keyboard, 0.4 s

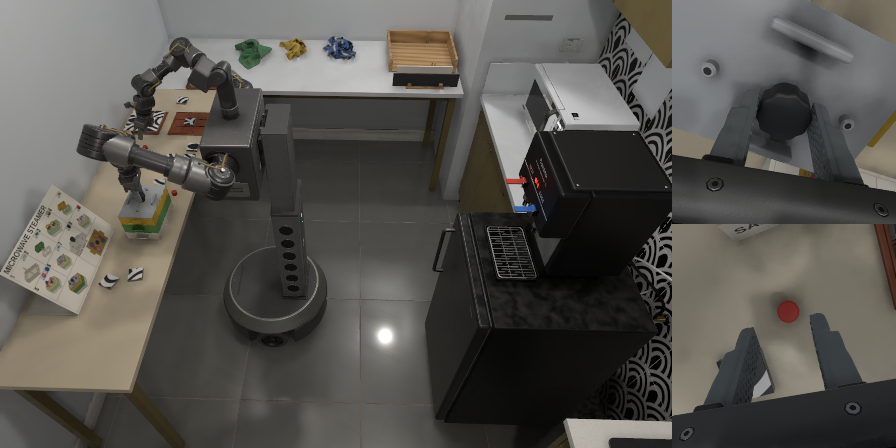R -942 1427 1813, -34 94 4, 14 0 99, 40. L -801 1356 1329, 0 100 0, 14 0 -99, 38. Base. Camera 1522, 0 76 65, 100 0 0

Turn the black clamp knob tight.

L> z15
